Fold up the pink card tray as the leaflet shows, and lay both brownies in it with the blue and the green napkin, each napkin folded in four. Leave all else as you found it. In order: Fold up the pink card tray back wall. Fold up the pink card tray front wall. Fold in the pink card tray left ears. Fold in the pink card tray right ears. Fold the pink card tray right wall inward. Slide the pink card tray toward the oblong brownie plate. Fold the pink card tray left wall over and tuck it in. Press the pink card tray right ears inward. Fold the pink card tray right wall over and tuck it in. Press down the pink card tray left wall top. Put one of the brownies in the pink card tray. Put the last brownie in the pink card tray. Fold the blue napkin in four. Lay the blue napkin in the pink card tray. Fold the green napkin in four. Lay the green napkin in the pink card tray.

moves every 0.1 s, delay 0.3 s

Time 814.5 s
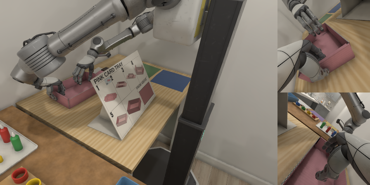C533 R433636484488597478453475415071t512508634i525596635m506594635r489593631e519566556 L402650458507599510444512418016t516463632i525432635m507431634r489432630e434558381

Rt500501500i500499500m500499500 Lt490476490
Rt500502500i500498500 Lt490476490
Rt500497500m500499500 Lt490476490
Lt490475490
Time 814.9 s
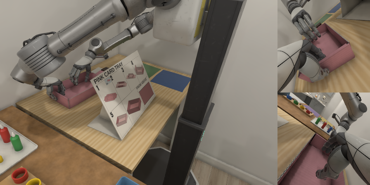C533 R428638484486597480446476419062t512513634i525591635m507591635r489590631e517566554 L402650458507599510444512418016t516463632i525432635m507431634r489432630e434558381

Lt490475490
Lt490476490
Lt490476490
Lt490476490r500504498
Lt490475490
Lt490475490
Lt490476490
L502499501499499501500t490476490r500503499
L503499503497499502500t493479492i499513495m500506498
L503498503496499503500t496491497i500506498m500503499r500501500
L503498504496499503500t500499500i500499500m500499500r500499500
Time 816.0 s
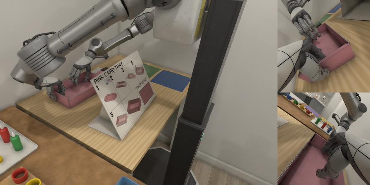C533 R428638484486597480446476419059t512513634i525589635m506589635r489589631e517566554 L402650458507599510444512418016t516464632i525432635m507431634r489432630e434558381

L503500503497499503500t500500499
L503502503498499502500t500499499
L503504502498500501500
L502506502498500501500t500499500i500498500m500498500r500498500
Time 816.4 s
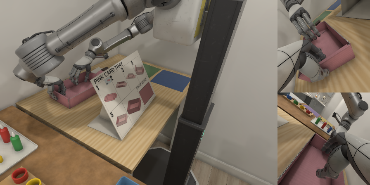C533 R428638484486597480446476419059t512513634i525589635m506589635r489589631e517566554 L403650459504600506445507417017t516465633i526432635m507431635r489432630e433556380

L502505502498500501500t500501500i500497500m500497500r500496500
L502504501498500501500i500497500m500497500
L502503501i499498500m500498500r500499500e498499507
L501503500499500501500t500498499r500501500
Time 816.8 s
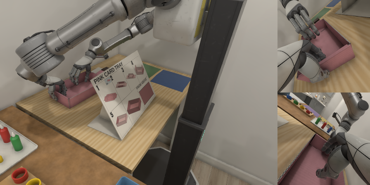C533 R428638484486597480446476419059t512513634i525589635m506589635r489589631e517566554 L403651460502600502445503416022t516468633i525430635m507429635r489430630e433557382

L501502500t500502501i499499500m500498501r500498501
Lt500499501i500503500m500500501
Lt500494500i500506499m500503500r500499501
Lt501487497i500509498m500505499r500501500
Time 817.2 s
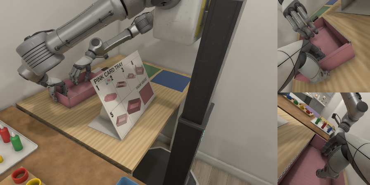C533 R428638484486597480446476419059t512513634i525589635m506589635r489589631e517566554 L403653460501600500445501416027t515469633i525426635m507426635r489427630e432556383

Lt500492498i500505499m500502499
Lt500492498i499505499m500502499
L501498500t500488497i499507498m499503499r500501500
L501498499501500500500t501483494i499511497m499505498r500502500
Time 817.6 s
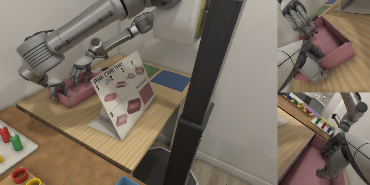C533 R428638484486597480446476419059t512513634i525589635m506589635r489589631e517566554 L403653460500600500445500416024t516468633i525428635m507427635r489426631e433557383

Lt502474490i499516495m500507497r500503499
L500499498501500500500t502474490m500508497r500504499
L500498499501500499500t502473489i498518494m500509497
L500498499t502473489i498519494m500510497
L501498499501500500500t502473489
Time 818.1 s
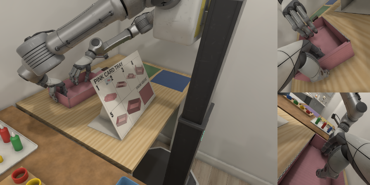C533 R428638484486597480446476419059t512513634i525589635m506589635r489589631e517566554 L403653460501600501445501416022t516466633i525428635m506427635r489427631e433557383

L500499499501500500500t502474489
L501499498t502473489
L501498499501500499500t502473489i497518494
L501498499t502473490
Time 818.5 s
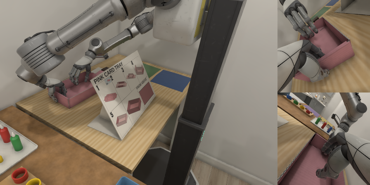C533 R428638484486597480446476419059t512513634i525589635m506589635r489589631e517566554 L402653459502600503445503416021t516465633i525429635m507428635r489428631e433557382

L500498499t502474490
Lt502474490
Lt502474490
Lt501474490
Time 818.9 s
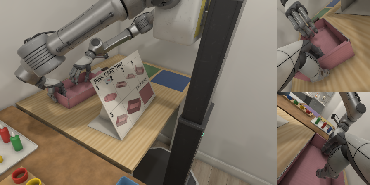C533 R428638484486597480446476419059t512513634i525589635m506589635r489589631e517566554 L402653459503600504445505416020t516465633i525429635m507428635r489428631e433557382

Lt501474490
L502499500501500500500t501474490
Lt501474490
Lt501474490m499508497
Lt501474490r500503499
Lt501474490
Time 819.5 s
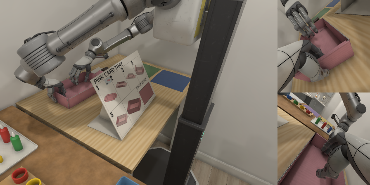C533 R428638484486597480446476419059t512513634i525589635m506589635r489589631e517566554 L402653458503600504445505416020t516465633i524429635m507428635r489428631e433557382

Lt501474490
Lt501474490
L501498500503500498500t501474490
L501497499505500497500t501474490
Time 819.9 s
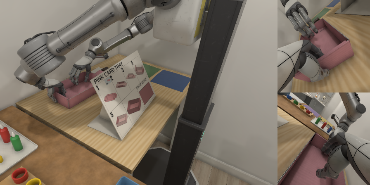C533 R428638484486597480446476419059t512513634i525589635m506589635r489589631e517566554 L402653458503600505445505416020t516465633i524429635m506428635r489429630e433558382

L501498499506500497500t500474490
L501498499506500497500t500475490
L501498499505500496500t500477491i498519494
L501497499505500496500t499479491m500508497r500503499
